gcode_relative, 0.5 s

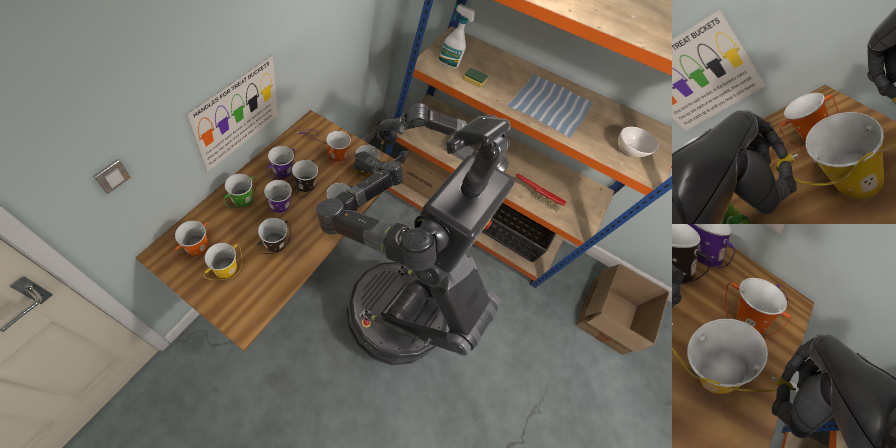R 455 -280 916, -2 13 -99, 100 6 -1, 0, tips 18 37 105, 19 55 108, 7 45 62, -10 43 56, -22 42 51. L 446 -111 918, 38 -20 -91, -93 -4 -38, 0, tips 18 -36 107, 19 -54 108, 7 -45 63, -10 -43 56, -22 -42 51. Base. Camera -73 806 2143, 29 -43 -85, -77 -64 7

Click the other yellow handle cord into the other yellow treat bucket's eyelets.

T1 G91 G1 X19.9 Y3.9 Z-32.9 A0.2 B-0.2 C-0.4 S0.1
T2 G91 G1 X19.7 Y-0.6 Z-33.3 A-0.1 B-0.1 C0.3 S0.2
